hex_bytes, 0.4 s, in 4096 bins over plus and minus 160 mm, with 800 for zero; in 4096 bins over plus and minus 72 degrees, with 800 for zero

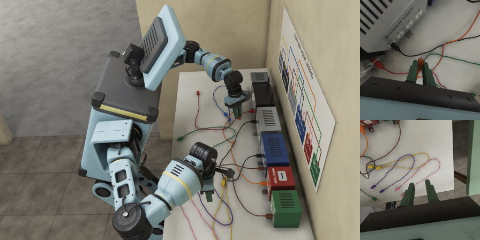R 11 1021 764, 5 100 -2, -6 -1 -100, 28. L 193 1155 1353, 11 98 -17, -86 1 -51, 14. Base. Camera 2042, -6 65 76, 100 9 0

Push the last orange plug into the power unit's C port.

800800800800800800BF19C384596C8A77F5478FFF800800800
